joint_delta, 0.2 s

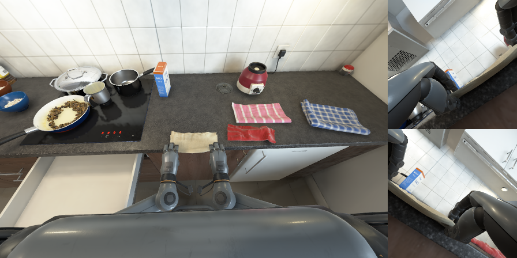R joints -5 45 -66 107 -89 -69 120, 404 -100 915, 82 0 -58, 58 -1 82, 8, tips 17 33 124, 24 58 125, 6 58 125, -14 58 121. L joints -7 39 -63 105 -93 -65 117, 408 77 913, 82 -1 -57, -57 1 -82, 8, tips 17 -33 124, 24 -58 125, 6 -58 125, -14 -58 121. Torso joints 746. Base. Head -2 55. Camera 122 -2 1490, 57 -2 -82, -3 -100 0

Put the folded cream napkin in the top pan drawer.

R498501500503499499499493t500505500i499495500m500494500r501494500 L498501500505500500497492t500495500i499506500m500505500r501506500 B500500500
